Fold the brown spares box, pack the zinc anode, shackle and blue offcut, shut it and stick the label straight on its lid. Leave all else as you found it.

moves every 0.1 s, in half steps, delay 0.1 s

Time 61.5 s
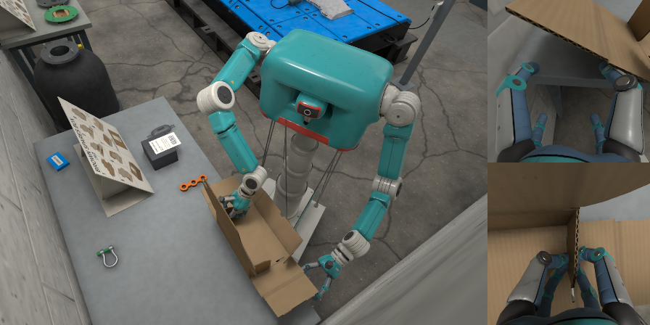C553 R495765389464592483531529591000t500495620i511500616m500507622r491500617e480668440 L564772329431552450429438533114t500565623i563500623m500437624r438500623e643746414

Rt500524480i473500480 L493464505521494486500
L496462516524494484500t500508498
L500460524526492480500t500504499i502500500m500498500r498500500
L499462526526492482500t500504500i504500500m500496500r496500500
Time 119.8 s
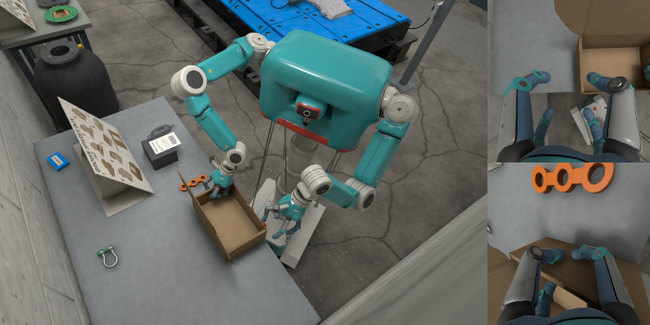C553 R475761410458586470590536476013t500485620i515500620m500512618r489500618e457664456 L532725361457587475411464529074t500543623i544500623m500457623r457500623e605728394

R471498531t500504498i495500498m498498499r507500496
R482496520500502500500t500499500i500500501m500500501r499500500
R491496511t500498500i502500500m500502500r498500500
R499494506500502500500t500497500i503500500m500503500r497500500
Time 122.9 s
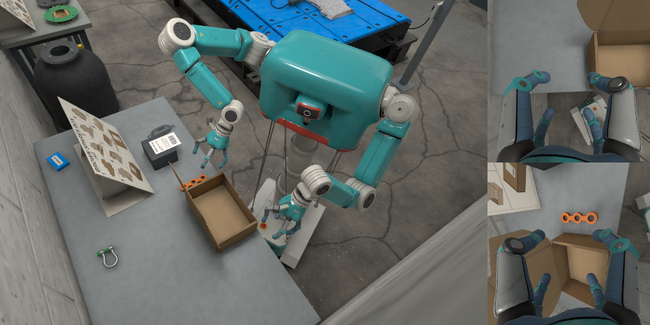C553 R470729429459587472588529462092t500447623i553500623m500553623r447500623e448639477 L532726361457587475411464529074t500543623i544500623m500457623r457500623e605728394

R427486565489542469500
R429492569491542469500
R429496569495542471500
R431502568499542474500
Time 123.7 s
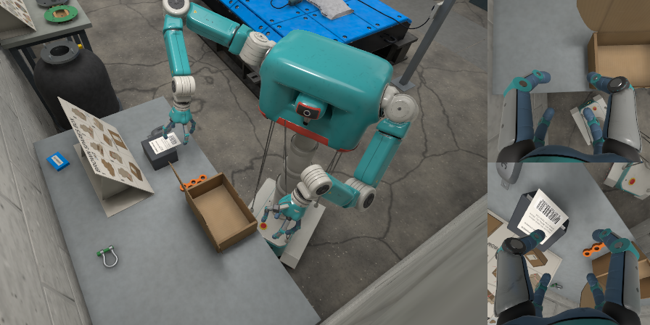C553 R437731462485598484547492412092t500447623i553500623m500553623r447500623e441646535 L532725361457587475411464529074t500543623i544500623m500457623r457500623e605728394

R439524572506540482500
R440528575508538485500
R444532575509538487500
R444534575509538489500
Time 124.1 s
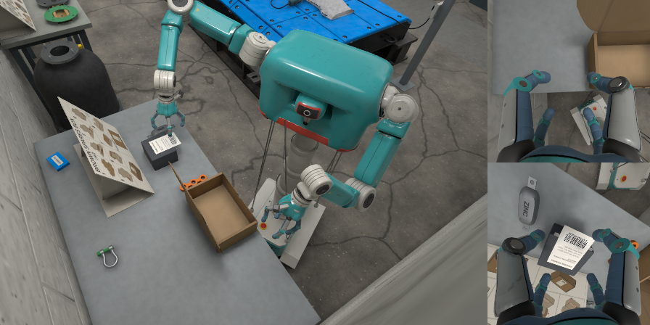C553 R426737476493599491521492403092t500447623i553500623m500553623r447500623e443648542 L532725361457587475411464529074t500543623i544500623m500457623r457500623e605728394

R447536571509538491500
R451538572509538493500
R460534562508530497500
R469526547506522499500
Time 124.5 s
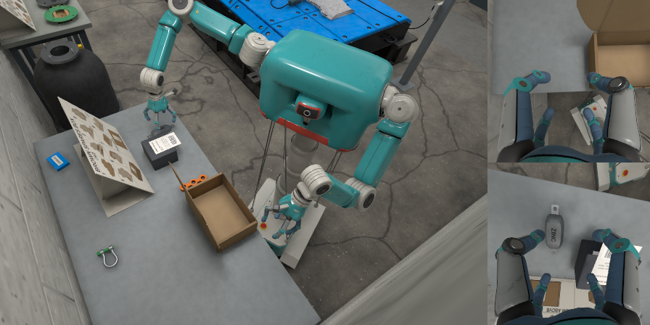C553 R414745492499600498493498400092t500447623i553500623m500553623r447500623e444650545 L532725361457587475411464529074t500543623i544500623m500457623r457500623e605728394

R483514527502514498500
hold
hold
R500496500
R500500500
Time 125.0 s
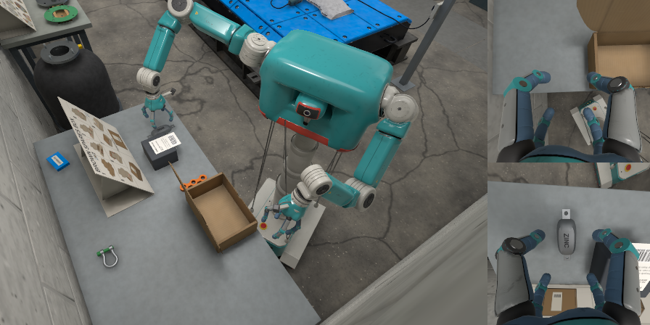C553 R411748497500600500484500401092t500447623i553500623m500553623r447500623e443650545 L532725361457587475411464529074t500543623i544500623m500457623r457500623e605728394

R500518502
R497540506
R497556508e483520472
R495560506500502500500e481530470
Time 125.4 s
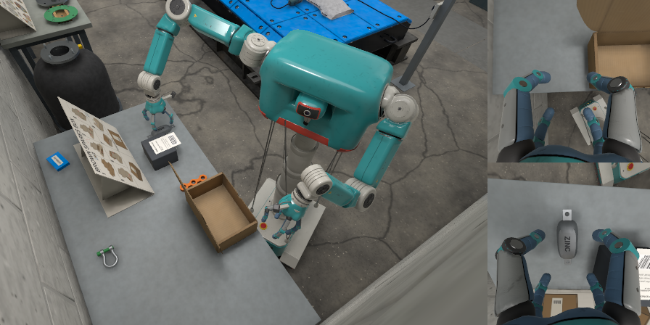C553 R411755497500600500485500401092t500447623i553500623m500553623r447500623e442651542 L532725361457587475411464529074t500543623i544500623m500457623r457500623e605728394

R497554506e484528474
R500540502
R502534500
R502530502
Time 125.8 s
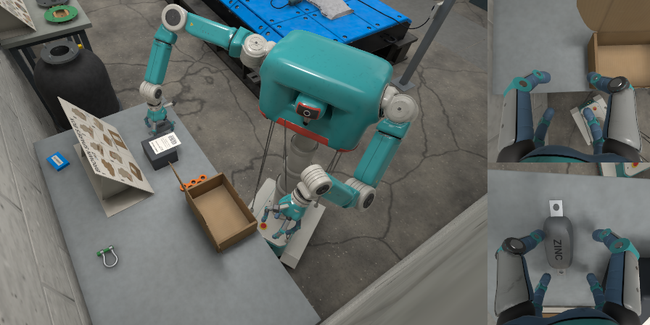C553 R410766498500600500484500401094t500446623i553500623m500553623r447500623e439657536 L532725361457587475411464529074t500543623i544500623m500457623r457500623e605728394

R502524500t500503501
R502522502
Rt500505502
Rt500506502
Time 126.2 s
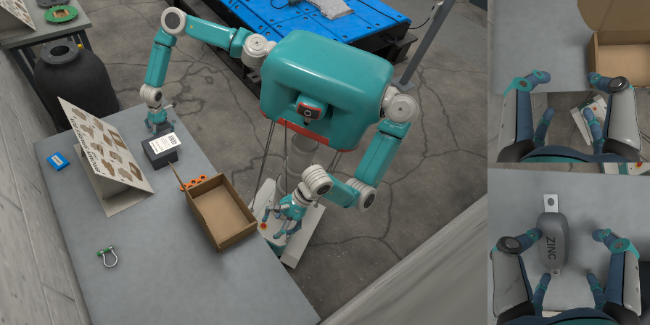C553 R410767498500600504484503401096t500443622i553500623m500553623r447500623e437658534 L532725361457587475411464529074t500543623i544500623m500457623r457500623e605728394

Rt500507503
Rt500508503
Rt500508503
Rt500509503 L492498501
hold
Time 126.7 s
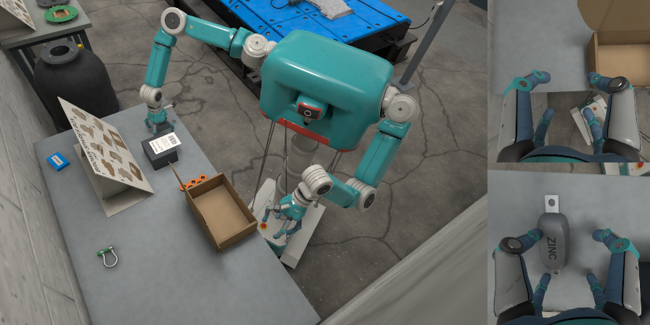C553 R410767498500600505483504401095t500444623i553500623m500553623r447500623e437659533 L532725361457587475411464529074t500543623i544500623m500457623r457500623e605728394

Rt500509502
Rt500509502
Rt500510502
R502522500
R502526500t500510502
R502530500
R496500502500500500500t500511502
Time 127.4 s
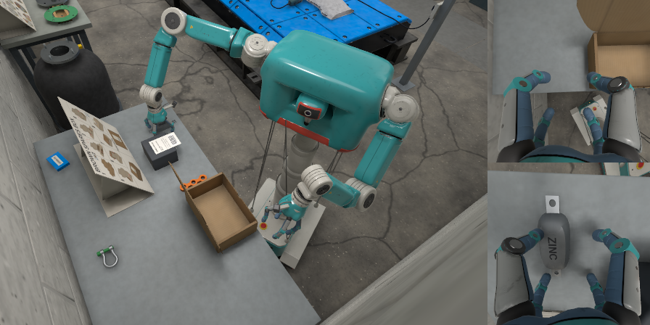C553 R410767498500600505483505402094t500445623i553500623m500553623r447500623e437659533 L532725361457587475411464529074t500543623i544500623m500457623r457500623e605728394

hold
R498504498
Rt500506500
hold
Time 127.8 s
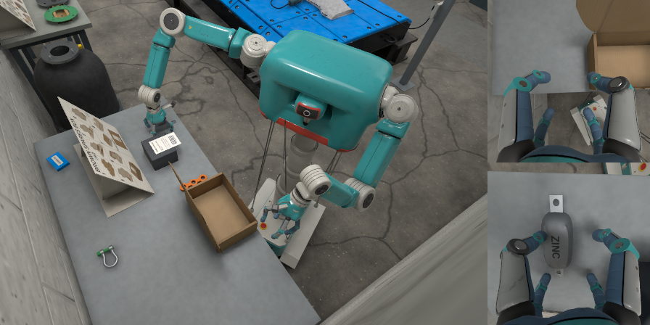C553 R409767499500600508483508402090t500450625i553500623m500553623r447500623e437659533 L531725361457587475411464529074t500543623i544500623m500457623r457500623e605728394

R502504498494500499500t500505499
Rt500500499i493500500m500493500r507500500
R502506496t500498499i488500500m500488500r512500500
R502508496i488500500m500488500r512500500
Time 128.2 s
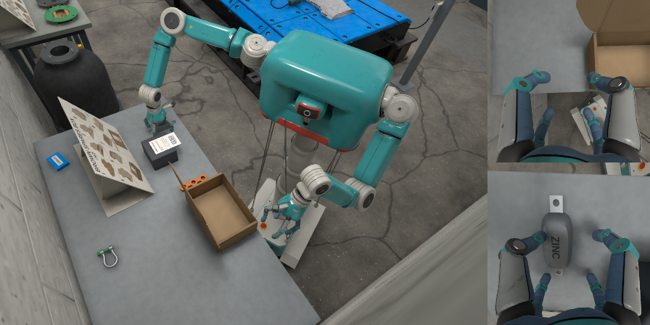C553 R409767499500600506483506402089t500450624i552500623m500552623r448500623e437658533 L531725361457587475411464529074t500543623i544500623m500457623r457500623e605728394

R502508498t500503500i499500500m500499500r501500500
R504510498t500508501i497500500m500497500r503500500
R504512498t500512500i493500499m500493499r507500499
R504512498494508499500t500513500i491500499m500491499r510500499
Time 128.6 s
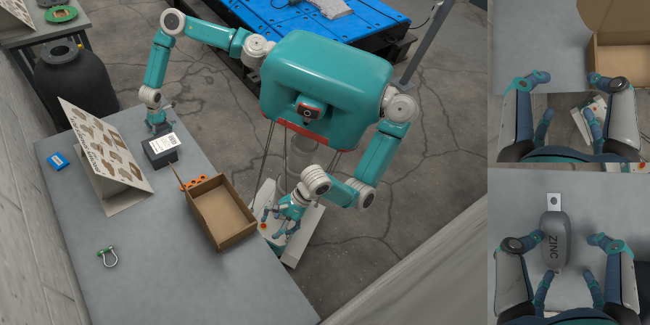C553 R409767498500600507483506402083t500447622i544500623m500544623r456500623e437659532 L531725361457587475411464529074t500543623i544500623m500457623r457500623e605728394

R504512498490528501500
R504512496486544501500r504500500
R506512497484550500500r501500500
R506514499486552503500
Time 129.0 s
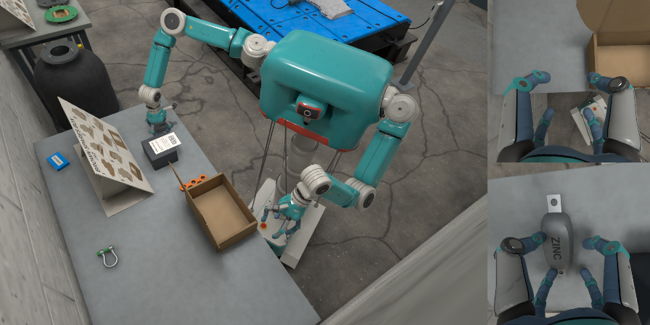C553 R409767498500600504467504406071t500451622i535500622m500535622r466500622e437659533 L531725361457587475411464529074t500543623i544500623m500457623r457500623e605728394

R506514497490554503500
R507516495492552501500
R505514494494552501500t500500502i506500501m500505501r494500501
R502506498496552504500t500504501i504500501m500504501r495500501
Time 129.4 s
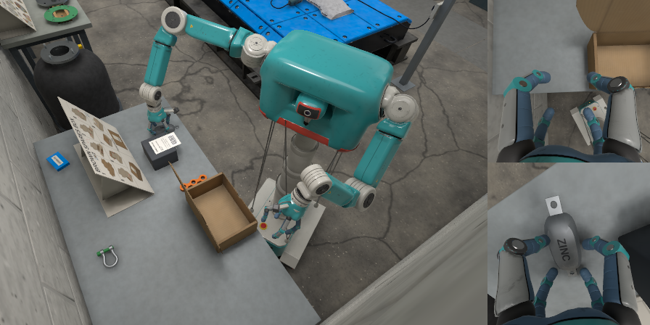C553 R410768498500600500434500425064t500457622i535500622m500535622r466500622e438659534 L531725361457587475411464529074t500543623i544500623m500457623r457500623e605728394

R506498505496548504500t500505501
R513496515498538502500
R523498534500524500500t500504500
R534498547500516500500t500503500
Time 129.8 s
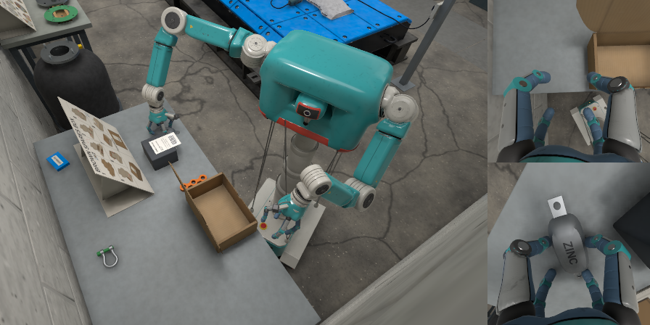C553 R411769499498600498413498451066t500461623i539500623m500540623r461500623e438659536 L531725361457587475411464529074t500543623i544500623m500457623r457500623e605728394

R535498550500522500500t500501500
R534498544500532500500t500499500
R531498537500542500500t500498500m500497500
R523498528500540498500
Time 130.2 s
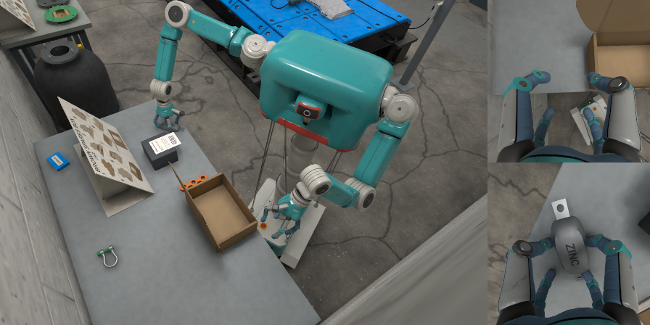C553 R419769509498600498404497472065t500462623i540500623m500541623r461500623e442655545 L531725361457587475411464529074t500543623i544500623m500457623r457500623e605728394

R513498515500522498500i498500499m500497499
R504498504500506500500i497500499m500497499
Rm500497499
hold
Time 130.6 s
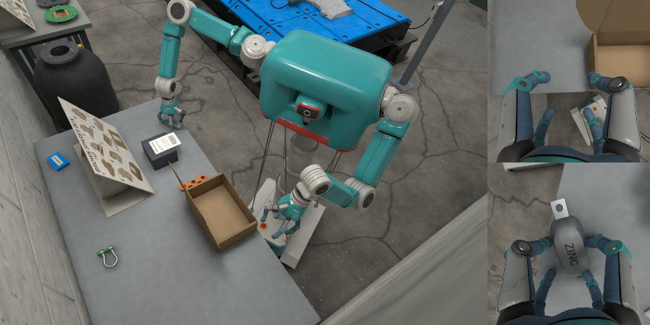C553 R421769512498600499401498486065t500461623i540500623m500540623r461500623e443655546 L531725361457587475411464529074t500543623i544500623m500457623r457500623e605728394

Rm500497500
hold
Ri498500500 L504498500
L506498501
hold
